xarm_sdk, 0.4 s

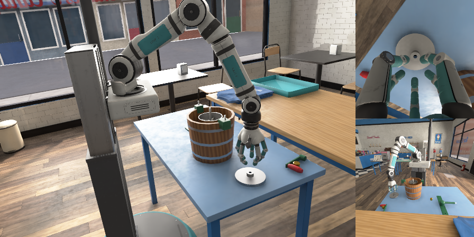R 510 -229 814, 0 1 -100, -3 100 1, 48, tips 0 -32 146, 30 -10 147, 19 26 147, -19 26 147, -30 -10 147. Base. Camera 38 -1109 1412, 18 91 -37, 97 -23 -10
arm.set_servo_cartesian([510.4, -229.3, 813.7, 179.6, 0.3, -178.1])
arm.set_gripper_position(256)
arm.move_thumb(0.0, -31.8, 146.5)
arm.move_index(30.0, -9.7, 146.8)
arm.move_middle(18.8, 26.0, 146.8)
arm.move_ring(-18.7, 25.5, 146.6)
arm.move_little(-30.1, -9.7, 146.5)
base.move(0.0, 0.0, 0.0)

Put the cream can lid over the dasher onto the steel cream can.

arm.set_servo_cartesian([506.5, -233.0, 780.6, 179.8, -0.2, -177.8])
arm.move_thumb(0.0, -32.0, 146.5)
arm.move_index(29.2, -9.3, 146.6)
arm.move_middle(18.0, 25.2, 146.6)
arm.move_ring(-18.3, 24.8, 146.6)
arm.move_little(-30.2, -9.7, 146.5)
base.move(0.0, -0.1, 0.0)
